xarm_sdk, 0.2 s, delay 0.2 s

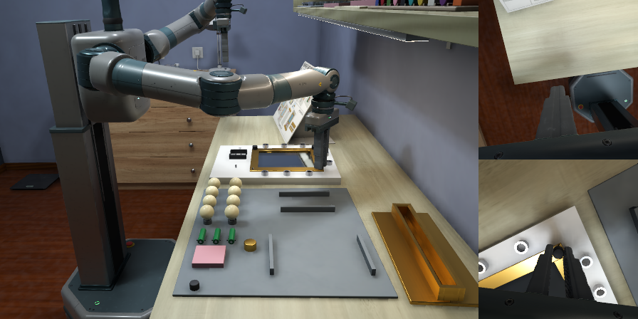R 736 -240 47, 0 0 -100, -58 -81 0, 18. L 402 339 301, 0 0 -100, 0 -100 0, 0. Base. Camera 557 -1406 512, -6 93 -36, 100 5 -3
right.set_servo_cartesian([736.4, -240.1, 47.4, -179.9, -0.2, -35.7])
right.set_gripper_position(117)
left.set_servo_cartesian([402.4, 339.4, 301.2, 179.8, -0.2, 0.2])
left.set_gripper_position(0)
base.move(0.0, 0.0, 0.0)

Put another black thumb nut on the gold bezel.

right.set_servo_cartesian([735.8, -240.4, 46.4, -179.9, 0.1, -97.5])
right.set_gripper_position(76)
left.set_servo_cartesian([402.5, 339.3, 301.2, 179.9, -0.2, 0.2])
left.set_gripper_position(1)
base.move(0.0, -0.1, 0.0)
